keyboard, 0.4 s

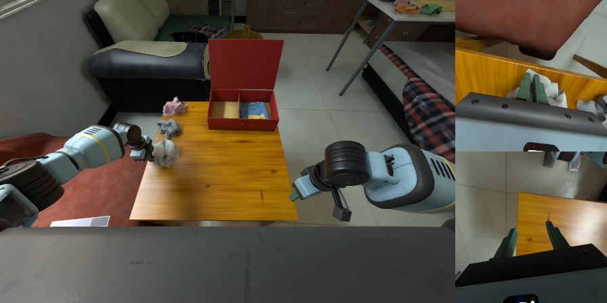R 237 481 141, 0 100 0, -94 0 -33, 59. L -383 664 372, 1 100 0, 1 0 100, 7. Base. Head 0 58. Camera 1218, 0 85 53, 100 0 0

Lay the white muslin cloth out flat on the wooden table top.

L> d1 r1 w6 x7
